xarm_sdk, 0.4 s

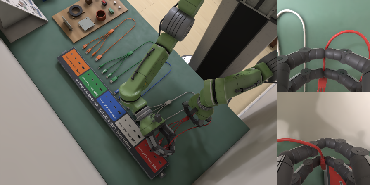R 583 54 82, 29 94 -15, 94 -25 21, 0, tips 18 -2 142, 18 6 144, -18 7 146, -18 -9 147. L 397 48 43, 0 -1 -100, 32 95 0, 0, tips 19 8 131, 18 -5 131, -18 -6 132, -18 8 132. Base. Camera 782 -5 980, -32 -17 -93, -61 79 6
right.set_servo_cartesian([583.2, 53.6, 81.7, 126.5, -75.0, 127.5])
right.set_gripper_position(0)
right.move_thumb(18.4, -1.7, 141.8)
right.move_index(18.4, 6.3, 144.4)
right.move_middle(-18.4, 7.2, 146.3)
right.move_ring(-18.4, -9.1, 147.0)
left.set_servo_cartesian([397.4, 48.4, 42.9, -179.7, 0.2, 161.6])
left.set_gripper_position(0)
left.move_thumb(18.7, 8.3, 131.3)
left.move_index(18.4, -4.9, 131.4)
left.move_middle(-18.4, -6.2, 131.7)
left.move_ring(-18.4, 7.7, 131.7)
base.move(0.0, 0.0, 0.0)

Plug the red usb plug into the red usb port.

right.set_servo_cartesian([627.2, 43.6, 82.3, 191.5, -77.1, 64.6])
right.move_thumb(18.4, 32.2, 114.2)
right.move_index(18.4, -45.0, 92.2)
right.move_middle(-18.4, -46.8, 88.4)
right.move_ring(-18.4, 46.9, 88.0)
left.set_servo_cartesian([411.8, 45.4, 78.4, -179.8, 0.1, 161.6])
left.move_thumb(18.7, 0.9, 126.1)
left.move_index(18.4, 6.1, 124.2)
left.move_middle(-18.4, 6.0, 124.1)
left.move_ring(-18.4, -3.7, 124.9)
base.move(0.1, 0.0, 0.0)
